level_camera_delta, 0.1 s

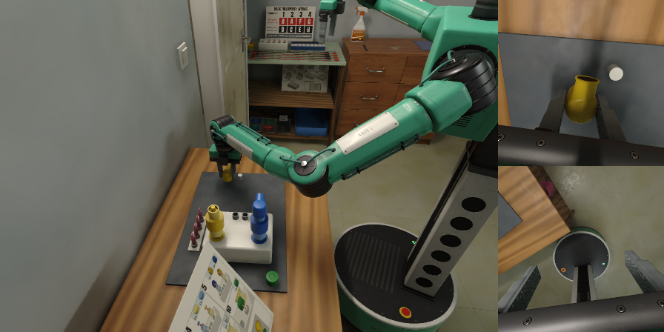R 280 289 1134, 0 100 0, 48 0 88, 110. L -97 708 855, -1 100 1, 98 1 -19, 37. Base. Camera 764, -1 62 79, 100 2 0

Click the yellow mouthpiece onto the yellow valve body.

R500500500500500500500 L499449473500500500493 B500500500
